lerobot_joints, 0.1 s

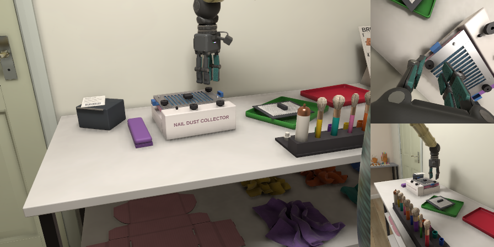R joints 137 -14 0 87 14 -51 162, 832 -89 135, 0 0 -100, -32 95 0, 42. Torso joints 530. Base. Camera -50 513 387, 81 -46 -37, -51 -86 -4
{"j1.pos": 137.3, "j2.pos": -13.5, "j3.pos": -0.5, "j4.pos": 86.9, "j5.pos": 13.5, "j6.pos": -50.5, "j7.pos": 161.8, "grip.pos": 37, "t1.pos": 530.0, "forward.pos": 0.0, "left.pos": 0.0, "turn_left.pos": 0.0}

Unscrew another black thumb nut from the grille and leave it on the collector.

{"j1.pos": 136.5, "j2.pos": -13.9, "j3.pos": -1.6, "j4.pos": 86.7, "j5.pos": 14.5, "j6.pos": -49.6, "j7.pos": 166.7, "grip.pos": 37, "t1.pos": 531.1, "forward.pos": 0.0, "left.pos": 0.0, "turn_left.pos": 0.0}
